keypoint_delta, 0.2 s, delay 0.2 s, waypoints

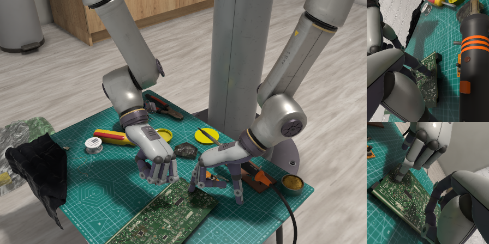R -66 610 557, -12 92 -38, 77 -16 -62, 0, tips 17 44 112, 23 55 114, 6 32 80, -11 28 71. L 70 634 563, -12 95 -30, 97 5 -25, 67, tips 17 12 136, 27 -105 140, 6 -37 99, -11 -30 88. Camera 956, 0 60 80, 100 0 0

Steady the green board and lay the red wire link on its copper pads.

R510510409490505527493506516t501503498i500498499m500501502r500500502 L499502500499500501508502499t500500500i499506502m500500500r500500501
